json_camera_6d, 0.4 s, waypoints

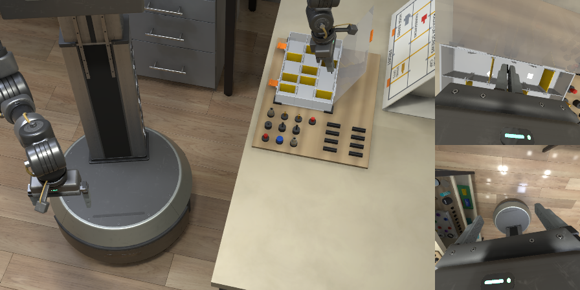R -382 146 1600, -1 57 82, -100 6 -5, 110. L 352 -244 2003, 28 60 75, -22 80 -56, 5. Base. Camera 1554, 1 -57 -82
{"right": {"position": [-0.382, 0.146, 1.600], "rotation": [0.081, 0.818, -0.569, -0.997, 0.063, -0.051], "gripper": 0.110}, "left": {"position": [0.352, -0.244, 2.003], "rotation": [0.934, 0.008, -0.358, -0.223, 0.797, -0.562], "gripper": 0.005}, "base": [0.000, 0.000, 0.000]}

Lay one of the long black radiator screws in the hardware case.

{"right": {"position": [-0.382, 0.146, 1.600], "rotation": [0.081, 0.818, -0.569, -0.997, 0.063, -0.050], "gripper": 0.110}, "left": {"position": [0.351, -0.240, 2.011], "rotation": [0.933, 0.008, -0.359, -0.222, 0.798, -0.560], "gripper": 0.000}, "base": [0.000, 0.000, 0.000]}
